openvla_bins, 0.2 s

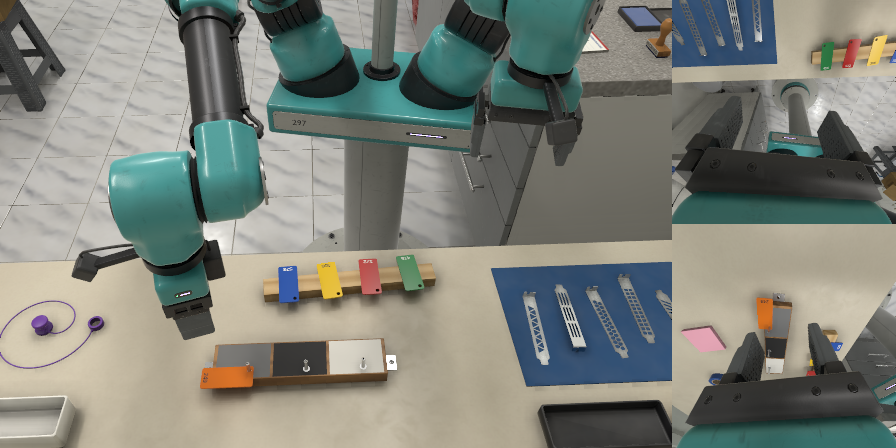R -178 103 688, 2 69 72, -31 -68 66, 56. L 231 -100 703, 1 70 72, -98 -12 13, 94. Camera 703, -1 -70 -72

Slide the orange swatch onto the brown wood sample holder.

131 157 133 129 148 149 152 128 128 128 128 128 128 255
